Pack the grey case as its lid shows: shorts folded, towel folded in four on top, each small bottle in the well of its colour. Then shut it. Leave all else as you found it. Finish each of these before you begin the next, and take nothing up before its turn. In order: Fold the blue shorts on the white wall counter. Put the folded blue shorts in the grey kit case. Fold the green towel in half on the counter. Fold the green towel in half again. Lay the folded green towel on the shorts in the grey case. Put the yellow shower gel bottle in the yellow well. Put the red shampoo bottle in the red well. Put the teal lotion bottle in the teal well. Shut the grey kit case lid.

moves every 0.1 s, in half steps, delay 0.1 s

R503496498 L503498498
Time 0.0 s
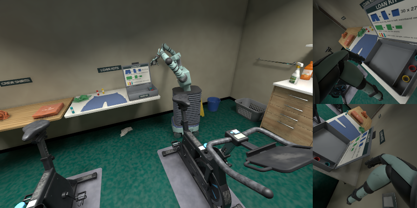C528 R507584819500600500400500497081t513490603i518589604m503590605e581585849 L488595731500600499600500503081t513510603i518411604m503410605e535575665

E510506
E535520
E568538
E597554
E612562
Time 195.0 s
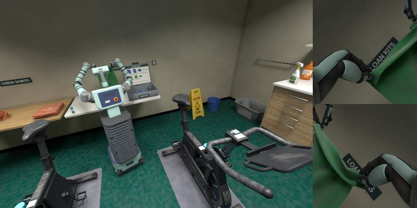C528 R326594752458580543444440557000t511533604i518545605m503545607e392636719 L271594735505580560494560420000t511469605i519458605m502458606e244618639

R510558437483504484500e530508499 L510560437476498501500
R511560440484504485500e538502498 L509564439478496500500
R513564441484506485500e540500497 L510564442478494500500
R512564442484508485500e539496494 L510566444478492500500e474504473
R513566445482508486500e537492493 L511568444478492500500
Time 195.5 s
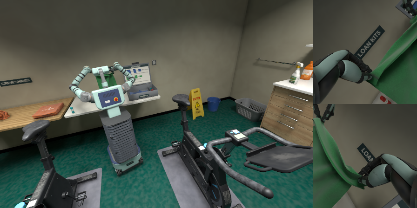C528 R329612735472590533440457568000t511532604i518545605m503544607e402638718 L274612718502590543498543410000t511469605i519459605m502458606e234623631

R514566448482508486500e535492492 L511568446477492499500
R514568449482508486500 L512570449477492499500
R515568450482506486500 L514568449477490499500
R515568450482506486500 L513570451475490499500
R517568451480508486500e517494494 L513570451475490497500
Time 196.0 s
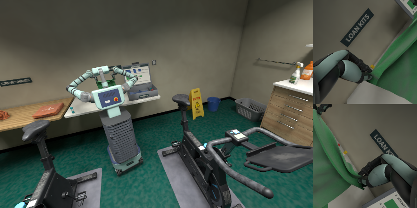C528 R334632721485597520442475577000t511532604i518545605m503544607e413635716 L277632704499597525506525403000t511469605i519459605m502458606e229624624

R517570451480508486500e512500496 L513570451475490497500
R515570452480508486500 L513572451475490499500
R515564457482506486500 L511566455477490497500
R511538472488504491500 L505538470486494499500
R504510489
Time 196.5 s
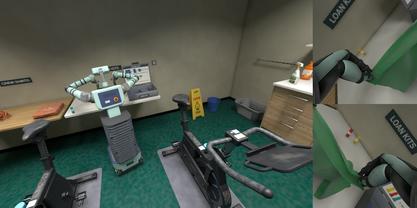C528 R338651709498600504445495584000t511532605i518544605m503544607e417633714 L281651691500600505516505401000t511469605i519459605m502458606e227625621

R501498496
hold
hold
hold
L499498497 E500507
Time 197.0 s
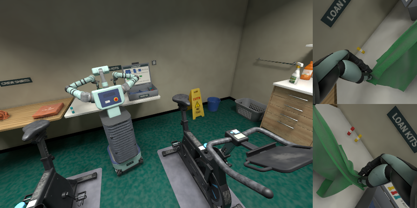C528 R338652708498600503446496584000t511532605i518544605m503544607e417633714 L281651691500600503516503401000t511469605i519459605m502458606e227624621

E500527
E500553
E500568
E500561
hold
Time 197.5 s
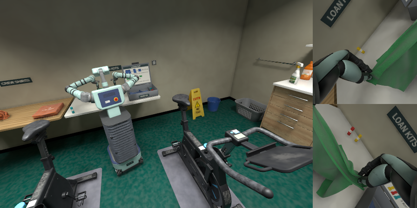C528 R338652708498600503446497584000t511532605i518544605m503544607e417633714 L281652691500600503516503401000t511469605i519459605m502458606e227624621

hold
hold
hold
hold
hold
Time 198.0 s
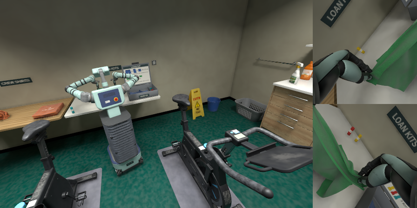C528 R338652708498600503446497584000t511532605i518544605m503544607e417633714 L281652691500600503516503401000t511469605i519459605m502458606e227624621

hold
hold
hold
R499488502501498503500 L499488504502502501500
R497478507503494503500 L496480509506504500500
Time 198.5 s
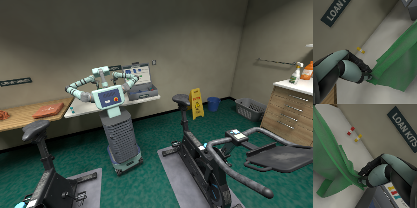C528 R338651708498600503446496584000t511532605i518544605m503544607e417633714 L281651691500600503516503401000t511469605i519459605m502458606e227624621

R494470515507492505500 L495470513508508501500
R493464519508490507500e492518503 L495464517508510501500
R493460519508488507500e491522505 L494460519511510500500
R493460519509488506500e490516504 L494460521513510501500
R493460519509488506500e490516504 L494460521511510500500
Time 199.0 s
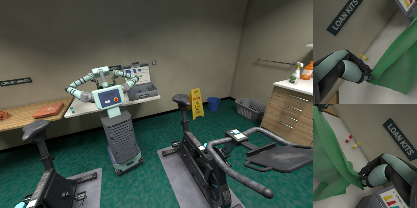C528 R336643713492599508439488578000t511532605i518544605m503544607e416635715 L280643696500599512508512401000t511469605i519459605m502458606e227625621

R493460519508488507500e485518505 L494460519511510500500
R493462519508488507500 L494460519513510501500
R492460520510488508500 L496460520513510501500
R491460518510490508500 L496462520511510500500
R493460517508490507500 L495462517511510500500
